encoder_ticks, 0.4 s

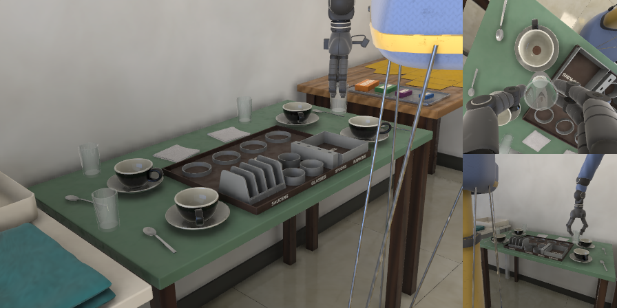R joints 4 107 -62 120 -32 -10 14, 284 -708 178, 0 -2 -100, 0 100 -2, 48, tips 0 -36 176, 15 35 178, -15 35 178. Torso joints 919. Base. Camera 144 954 618, 27 -89 -37, -96 -27 -5
2094,3261,1343,3408,1689,1935,2211,48,0,-36,176,15,35,178,-15,35,178,919,0,0,2048

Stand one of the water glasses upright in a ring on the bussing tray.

2101,3192,1417,3504,1574,1825,2317,33,0,-27,174,15,27,177,-15,28,177,919,0,0,2048
